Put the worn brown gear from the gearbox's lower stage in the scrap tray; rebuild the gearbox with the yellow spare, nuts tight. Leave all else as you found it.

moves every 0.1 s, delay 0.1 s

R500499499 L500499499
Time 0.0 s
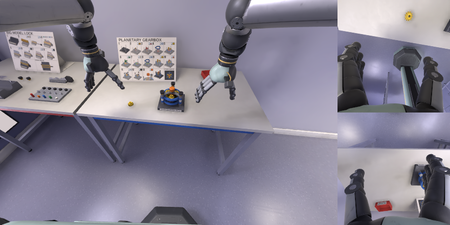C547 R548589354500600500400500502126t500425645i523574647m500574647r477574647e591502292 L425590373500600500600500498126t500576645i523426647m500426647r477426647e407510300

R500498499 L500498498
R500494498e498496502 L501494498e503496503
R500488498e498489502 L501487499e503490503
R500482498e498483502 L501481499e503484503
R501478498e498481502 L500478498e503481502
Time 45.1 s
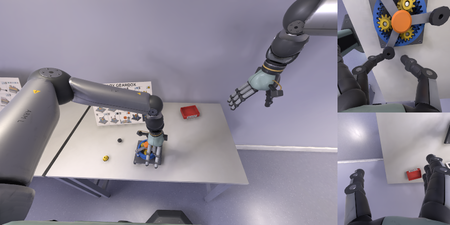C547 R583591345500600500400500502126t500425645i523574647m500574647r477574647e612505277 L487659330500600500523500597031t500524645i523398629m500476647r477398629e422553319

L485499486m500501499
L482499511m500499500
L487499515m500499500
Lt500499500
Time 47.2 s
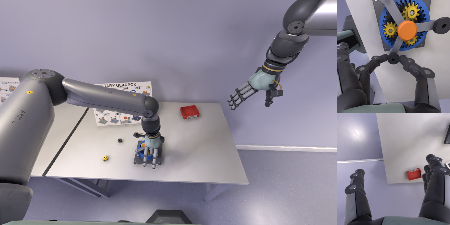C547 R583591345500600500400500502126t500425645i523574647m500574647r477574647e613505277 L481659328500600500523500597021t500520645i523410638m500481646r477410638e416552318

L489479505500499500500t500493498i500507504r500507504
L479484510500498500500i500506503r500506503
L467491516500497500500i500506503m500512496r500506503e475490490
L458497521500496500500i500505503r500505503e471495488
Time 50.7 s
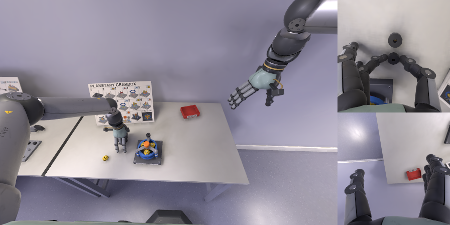C547 R583590345500600500400500502126t500425645i523574647m500574647r477574647e613505277 L428683357500600500506500600024t500522645i523422645m500480646r477422645e395564308

hold
Li500495498r500495498
Li500486492r500486492
L500492499t500501500i500486492r500486492
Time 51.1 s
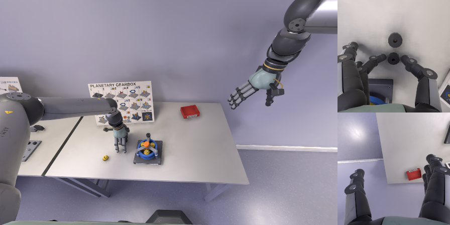C547 R583590345500600500400500502126t500425645i523574647m500574647r477574647e613505277 L428683357500600500507500600031t500525645i523415642m500476646r477415642e395564308

L500481499i500487492r500487492
L503468498500497500500t500501500i500488491r500488491e497481501
L509459497500492500500i500489492r500489492
L515460497500488500500
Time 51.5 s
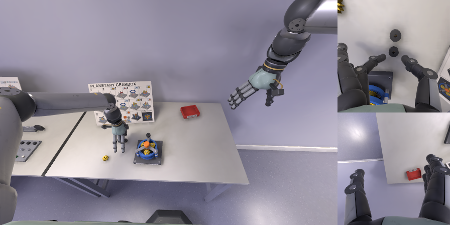C547 R583590345500600500400500502126t500425645i523574647m500574647r477574647e613505277 L430671357500600501501499600032t500526645i523402633m500476646r477402633e393557307

L519470496499484500500
L521478496499482500500i500499499r500499499
L522482496500482500500
L522483495500482500500
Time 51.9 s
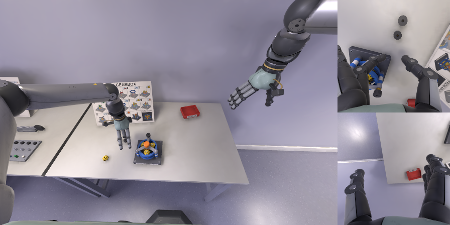C547 R583590345500600500400500502126t500425645i523574647m500574647r477574647e613505277 L439661355500600501476499597032t500526645i523398630m500476646r477398630e394553307

L522482496500481500500
L522482496500481500500
L522483496500481500500
L522486495499482500500
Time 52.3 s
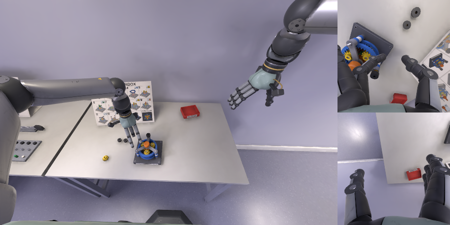C547 R583590345500600500400500502126t500425645i523574647m500574647r477574647e613505277 L448653354500600501449499586032t500526645i523398629m500476646r477398630e397552310

L522490496500482499500e514495507
L522494496500481500500e516490508
L521496496500481500500e517494508
L522498496500482500500e516501508
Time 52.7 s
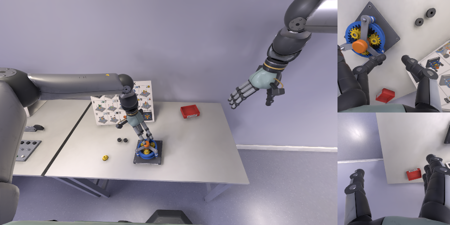C547 R583589345500600500400500502126t500425645i523574647m500574647r477574647e612505277 L458650353500600500427500568032t500526645i523398629m500476646r477398629e403548312

L521500496500482500500e517505508
L520500496500482500500e515502507
L518500496500484499500e517497506
L514503497500488500500e513497505
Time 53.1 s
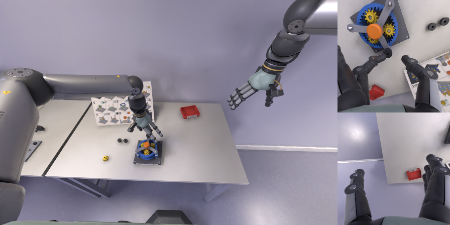C547 R583590345500600500400500502126t500425645i523574647m500574647r477574647e613505277 L467651351500600500412500547032t500526645i523398629m500476646r477398629e409549315

L509511497500492500500
L504518498500496500500
L501521499
L499517499
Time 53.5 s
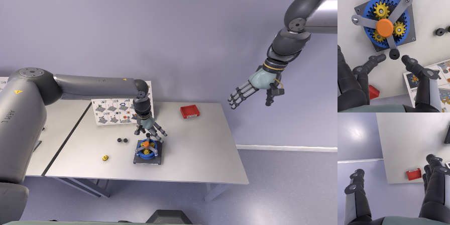C547 R583590345500600500400500502126t500425645i523574647m500574647r477574647e612505277 L469657351500600500408500540032t500526645i523398629m500476646r477398629e413553317

hold
hold
hold
hold
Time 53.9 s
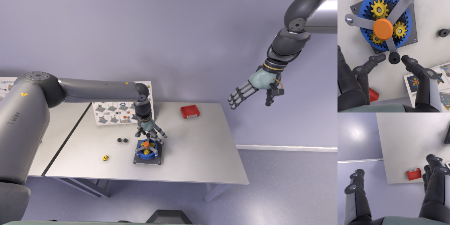C547 R583590345500600500400500502126t500425645i523574647m500574647r477574647e612505277 L469659351500600500409500540032t500526645i523398629m500476646r477398629e413554317

L484500494t500499500m500501500
L473500491t500497500m500504499
L489500498t500499500m500500501
L511499509t500498500m500504499
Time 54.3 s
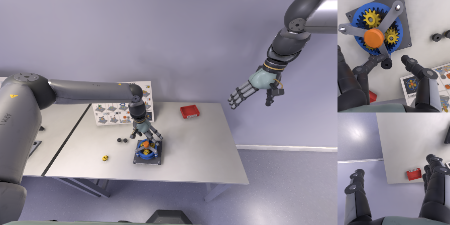C547 R583590345500600500400500502126t500425645i523574647m500574647r477574647e613505277 L464659349500600500409500541031t500525645i523398629m500476647r477398629e408554315

L513498521t500495499i500504503m500510498r500504503
L508498527501499500500t500500501i500499500m500503499r500499500
L517499513e521499507
L527500492t500502501m500505499
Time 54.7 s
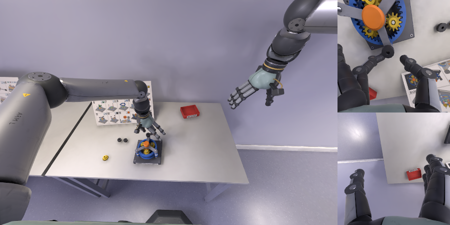C547 R583590346500600500400500502126t500425645i523574647m500574647r477574647e612505277 L470659357500600500408500540029t500523645i523399630m500477646r477399630e416554318

L510499483t500501500m500501500
L488498480m500499500
L485499475m500499500
L494500472
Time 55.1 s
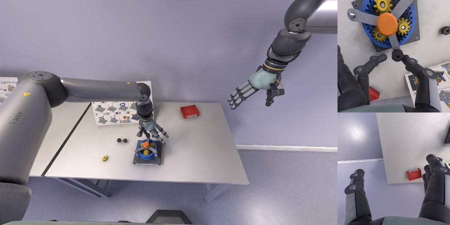C547 R583590345500600500400500502126t500425645i523574647m500574647r477574647e613505276 L470659349500600501408499540032t500527646i523398629m500477646r477398629e412554316

L484500487
L472499507
L488499516
L511500517
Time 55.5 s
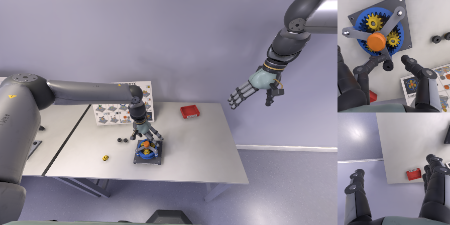C547 R583590346500600500400500502126t500425645i523574647m500574647r477574647e613505277 L464659349500600501408500540030t500525645i523398629m500477646r477398629e408554315

L513499521e524499509
L505498526
L515499511m500505500
L527500491m500506499
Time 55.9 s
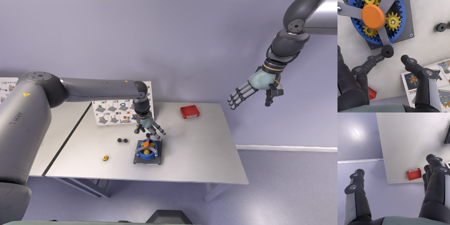C547 R583591346500600500400500502126t500425645i523574647m500574647r477574647e612505277 L469660357500600500408500540031t500525645i523398629m500475647r477398629e416555318

L511499482m500502500
L488499480
L486499475
L494500472
